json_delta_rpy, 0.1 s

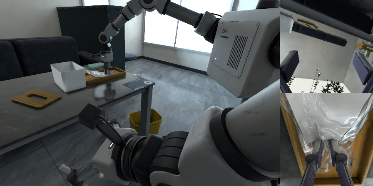R 658 -372 772, 0 0 -100, 68 -74 0, 15. L 583 315 850, 76 -52 -39, 45 85 -27, 96. Camera 479 547 1096, -3 -89 -45, -100 2 4

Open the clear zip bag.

{"right": {"position": {"x": 0.5, "y": -0.3, "z": 0.9}, "grip": 0.11}}
